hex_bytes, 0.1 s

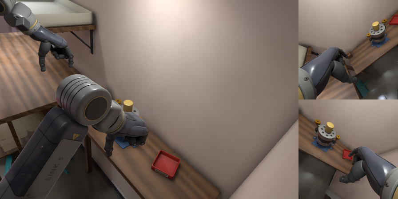R -6 397 327, 0 100 -1, 72 1 69, 54, tips 15 -1 124, 15 93 125, 6 43 74, -10 40 66, -21 39 60. L -276 333 592, 0 100 0, -80 -1 -61, 52, tips 15 1 125, 15 -88 126, 6 -44 74, -10 -40 66, -22 -39 60. Base. Camera 587, 9 59 81, 99 -16 0

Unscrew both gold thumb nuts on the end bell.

8A88F68157FA7FB8229DF8018398008007CB80180080080080080080080080080087576E8448057FE8E09B38017D480280083E7FF800800800800800800800800800800800800
